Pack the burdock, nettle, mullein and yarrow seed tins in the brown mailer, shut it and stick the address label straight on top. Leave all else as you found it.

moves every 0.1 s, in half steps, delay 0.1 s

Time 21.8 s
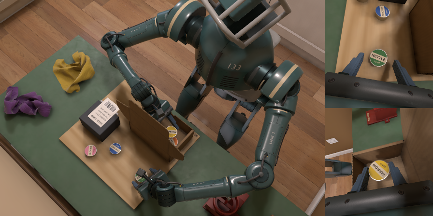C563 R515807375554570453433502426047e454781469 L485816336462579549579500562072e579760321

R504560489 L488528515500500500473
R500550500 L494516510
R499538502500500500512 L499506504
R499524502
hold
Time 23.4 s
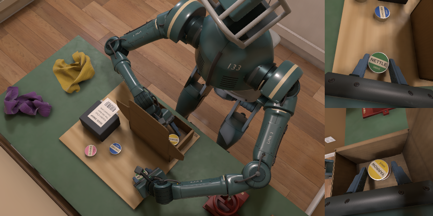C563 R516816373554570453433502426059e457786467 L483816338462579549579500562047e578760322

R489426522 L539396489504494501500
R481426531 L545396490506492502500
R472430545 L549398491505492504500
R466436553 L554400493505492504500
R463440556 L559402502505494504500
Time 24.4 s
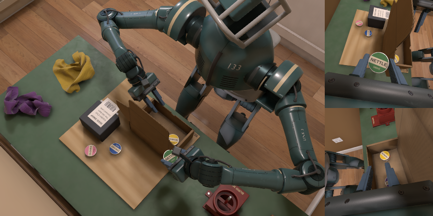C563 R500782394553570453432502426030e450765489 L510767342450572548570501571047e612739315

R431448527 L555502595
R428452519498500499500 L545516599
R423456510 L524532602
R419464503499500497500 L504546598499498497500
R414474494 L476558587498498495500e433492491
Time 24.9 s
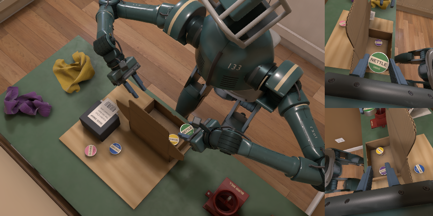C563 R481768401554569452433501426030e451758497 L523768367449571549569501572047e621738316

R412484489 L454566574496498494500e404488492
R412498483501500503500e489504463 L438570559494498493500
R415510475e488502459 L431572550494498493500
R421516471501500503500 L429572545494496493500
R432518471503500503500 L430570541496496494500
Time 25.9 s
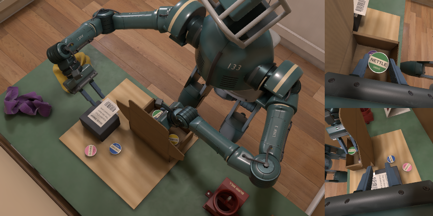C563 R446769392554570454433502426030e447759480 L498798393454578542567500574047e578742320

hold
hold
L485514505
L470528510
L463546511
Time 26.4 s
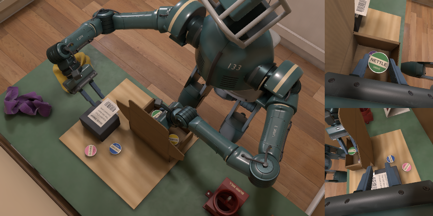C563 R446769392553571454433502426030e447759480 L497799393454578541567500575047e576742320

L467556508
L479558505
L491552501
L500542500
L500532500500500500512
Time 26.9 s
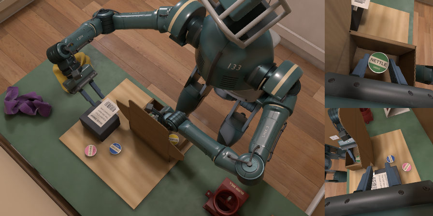C563 R446769392553571454433502426030e447759480 L491812395454579541567500574047e570751324

L500518500
hold
hold
hold
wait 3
L503476499
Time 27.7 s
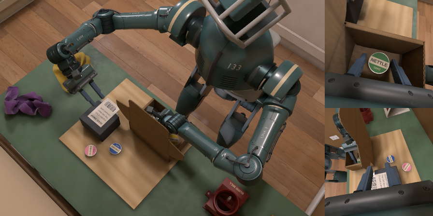C563 R446769392553571453433502426030e447759480 L491817395454579541567500574059e570754324

L508450497500500500471e507462492
L513430494
L520422493
L534422484503500503500
L554432472504502506500
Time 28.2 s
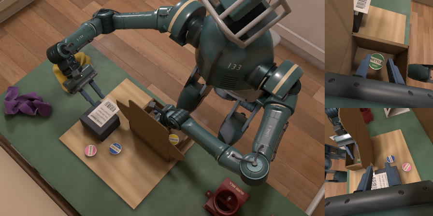C563 R446769392553571453433502426030e447759480 L493803394454579541567500575035e573745322

L571452461506502507500
L582470457506500507500
L584486456e613494480
L581496459
L564500467
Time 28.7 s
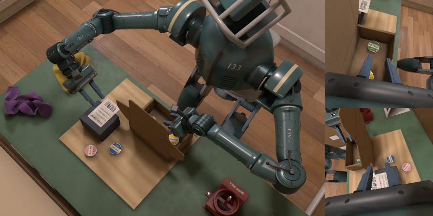C563 R446769392553571453433502426030e447759480 L512792385450574545567500574030e598741315

L546502475499502497500
L525502486
hold
hold
hold
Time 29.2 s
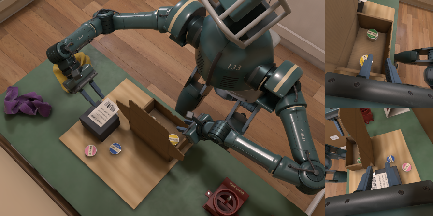C563 R446769392553571453433502426030e447759480 L522792379451575545567500574030e612742314

B496499500
B486496500
B473491500
B460487500
B449484499
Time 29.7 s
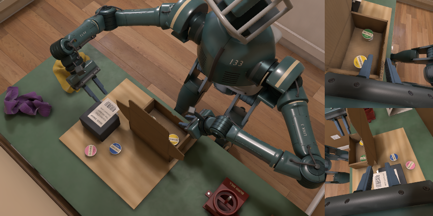C563 R449769399553571454433502426030e449759485 L525792386451575545567500574030e614742320

B443482499
B441482499
B443482500
B449484500
B459487500
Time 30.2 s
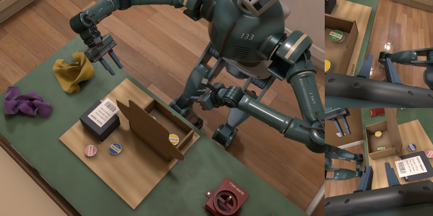C563 R462769428553571453433502426030e462759513 L539792415451575545568500574030e627742347

B472491499
B486496500
hold
hold
hold
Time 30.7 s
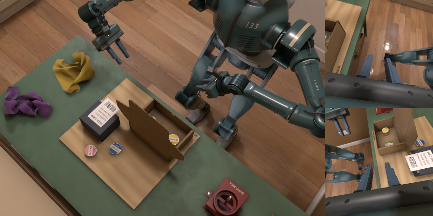C563 R467769437553571453433502426030e468759525 L543792424451575545568500574030e633742359

hold
hold
hold
R494498487500500500504 L496490477502500501504
R491498475 L492480450
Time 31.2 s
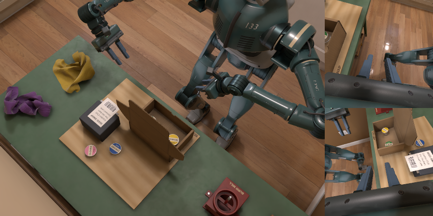C563 R467769437553571453433502426030e468759525 L543791424451575545568500574030e632742359

R486496460 L490472423503500503500
R480494451498500499500 L487466409
R478492442 L486462400503500503500
R476494437497500501500 L485460397503500503500
R477496433 L485462395503500503500
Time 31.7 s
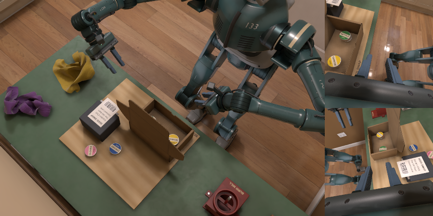C563 R462768425554570453433502426034e467758513 L540783401449572547567500574034e641742360

R478498431 L485462395501500503500
R482502431 L485462395501500503500
R486506432 L485464395e477486497
R493512441 L484464395
R499518452 L482466394
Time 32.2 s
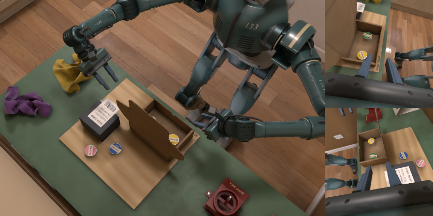C563 R457769407553570453433501426034e469753493 L536773374448571548568500574034e639742360

R507518466 L480470393
R509516478499502502500 L477476394
R504510489 L469486398
L461498407
R500502500 L460514439500498500500
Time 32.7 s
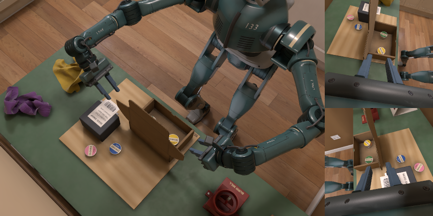C563 R458772401552571452432500426034e472753486 L530767346448571548568500574034e624740359

L465526473
L479520494
hold
L498502499
hold
hold
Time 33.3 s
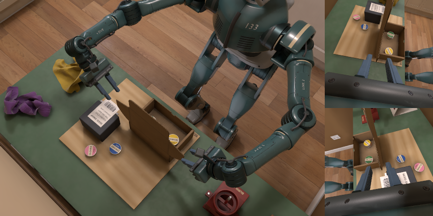C563 R459772401552571452432500426034e472753486 L525770341448571548567500574034e611741361

hold
R503510497 L496510505
R507522492 L489518511
R511528487 L483526515
R514526486 L483526517
R515524484 L483526517
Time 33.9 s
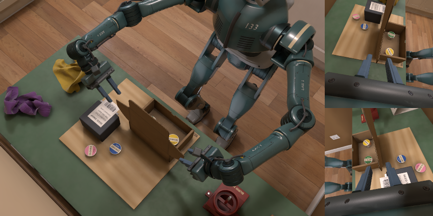C563 R460776399552571452432500426034e472755486 L523773342448571548567500574034e611742361

R515524484501500498497 L483524515500500500497
R516522487501500498496 L483522515500500500496
R513518488500500500497 L487518512500500500497
R509510493 L493510508
R503504497500500500497 L499504504500500500497
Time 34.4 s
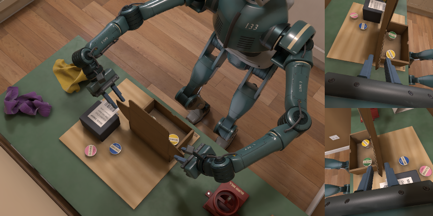C563 R464782396553570453433501426028e473759484 L518780346448571548567500574028e610745361

L500500500
R500498500500500500497 L500500500500500500497
R500498500
R500500500500500500497 L500498500502500501497
hold
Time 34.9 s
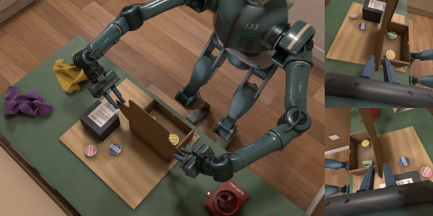C563 R464782395553570453433501426022e473759484 L518780347448571548567500574022e610745361

R500500500500500500497 L500500500500500500497
hold
R500500500500500500497 L500500500500500500497
hold
R500500500500500500497 L500500500500500500497
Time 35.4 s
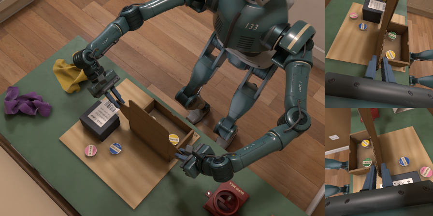C563 R464782395553570453433501426013e473759484 L518780347448571548567500574013e610745361

hold
R500500500500500500497 L501500498500500500497
L500500500
R500500500500500500497 L500500500500500500497
hold
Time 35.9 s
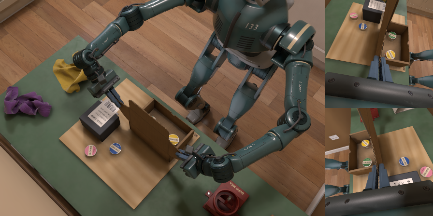C563 R464782395553570453433501426005e473759484 L518780347448570548567500574004e610745361

hold
hold
hold
R500500500500500500508 L500500500500500500508
hold
L499500497
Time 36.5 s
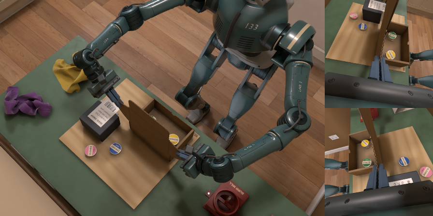C563 R464782395553571452433500426002e473759484 L518780347448570548567499574002e610746361

hold
hold
L500500500
hold
hold
R502500505502514501500 L505500504498484499500e536492491
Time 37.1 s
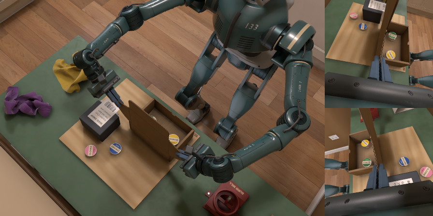C563 R464782395553570452433500426002e473759484 L518780347448570548567499574002e609745361

R507500509502530501500 L507500509498470499500
R512502513502538501500 L510500513500462500500
R511502511503538499500 L510500513501462498500
R512502509503538499500 L508500512501462498500
R512504509503538499500 L507502514500462500500
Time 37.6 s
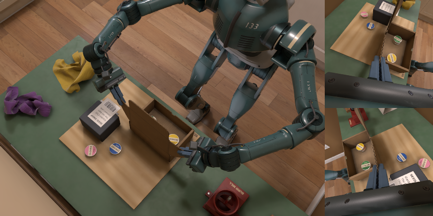C563 R466782397540571441417500444002e470763497 L519780349438571534547500588003e623744359

R512504507502538501500 L507502514500462500500
R512504507502538501500 L505502515501462498500
R513506505503540499508 L503502514501462498500e526466504
R513506505503540499500 L503502514501464498500
R514506503503538499500 L502502516501464498500
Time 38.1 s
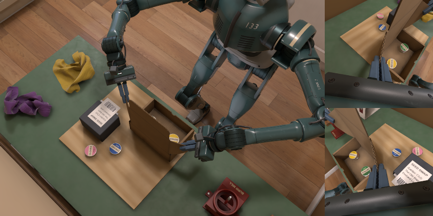C563 R470782399517570431403500475003e469765508 L521780353430570510515500599003e633738359

R512508503504538500500 L500504515501462498500
R513508501504538500500 L500504517499462497500
R513510501504540501500 L500504517499462497500
R513510501502540501500 L498506516501462498500
R513512499503540499500 L496506516501462498500
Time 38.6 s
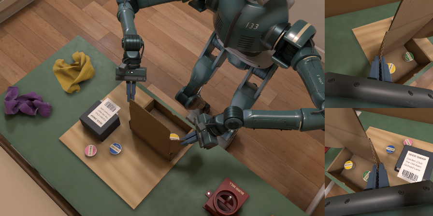C563 R474782399493570429400499509003e469765510 L521780357430570486481502598003e633731360

R513512499504540500500 L496506516501462498500
R513512499504538500500 L496508516501462498500e456490502
R513514499504538500500 L495508517501462496500e452488502
R513514499503540499500 L495510517503462497508e447490505
R513516499503540497500 L495510517503462499500
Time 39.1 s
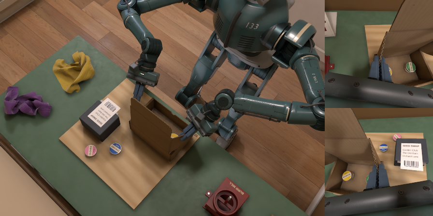C563 R479782399470570435409498541003e470766502 L521780362439570463449502586003e624728361

R513516499501540496500 L495510517504464501500
R513518499501540496500 L495512517504462501500
R515520500500538496500e517504451 L496514520506464500500
R513524505500526496500e506492474 L502520518506478502500
R512530513 L510526517
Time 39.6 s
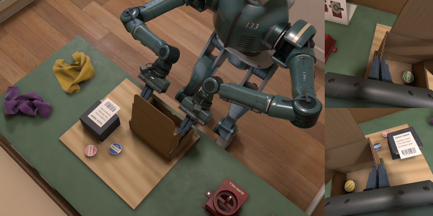C563 R484784399451569447427501569003e474768489 L520782366453570445424500565003e610728363

R510536519501502498500 L514532519502500501500
R510540519 L515536517501502503500
R508542518502498501500 L516538515501504503500
R508542518502496501500 L516538513500506500500e509514495
R504542517503496503500 L515538510501506498500e509512495
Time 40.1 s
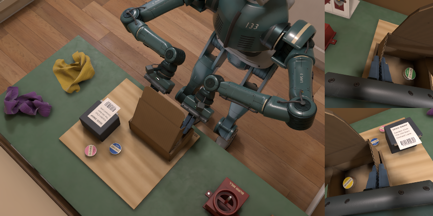C563 R489791403450568446429503570003e474770492 L523789371452568444423498563003e610732362

R502538516505496504500 L512534507499506497500e506514496
R499532513507496503500 L509528504499506497500e503514499
R496526509506498502500 L506522500499506497517e505508498
R496516505
R497510501504500500500
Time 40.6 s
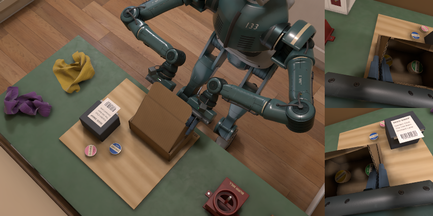C563 R490798406450566444425500566003e473773497 L526796373450567445427501568009e610734361

hold
R497506501 L500500500500500500500
hold
hold
R497506501503502499505 L514488514
L528478526500500500522
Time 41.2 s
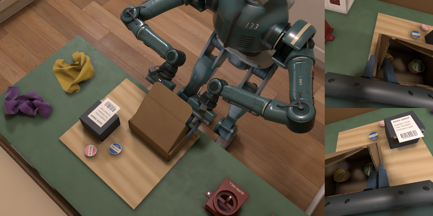C563 R490798406450566444425499566003e473773497 L527797373450567445427501568020e611735361

L545472518
L553474497500502500500
L548462476499514502500
L536450463499526502500e618476501
L518438466499532504500e610478509
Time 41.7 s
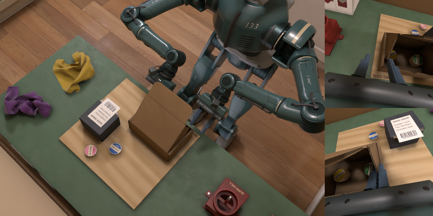C563 R490799406450566444425499566002e473773497 L537790374447567447430501571042e624732360

L504436478500536504500e595480516
L492434488500538504500
L486434492501538503500
L478436502501538503500
L470438510501538503500
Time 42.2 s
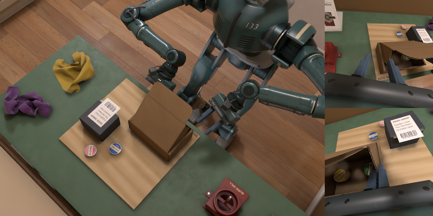C563 R490799406450566444425499566002e473773497 L539773369431565467456499590042e647726363

L460440521503538503500
L447444531504538501500
L438452542504538501500e451470498
L436462548504538500500
L446472545503536499500
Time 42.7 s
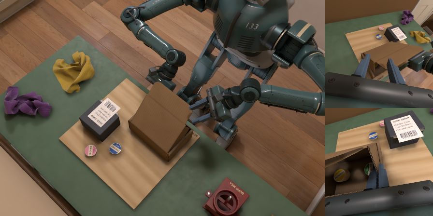C563 R490799406450566444425499566002e473773497 L527757375423564494489495599042e643721364

L457484539503538499500
L468490532502538501500
L474494528502538501500
L479498526502538501500
L482500525502538501500
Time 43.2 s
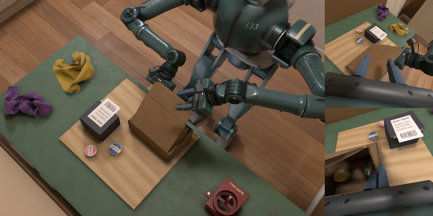C563 R490799406450566444425499566002e473773497 L516753385426564521522493597042e630723362

L487502523502538501500
L490502520502538501500
L493504519502538501500
L493506519502538501500
L495506519502538501500
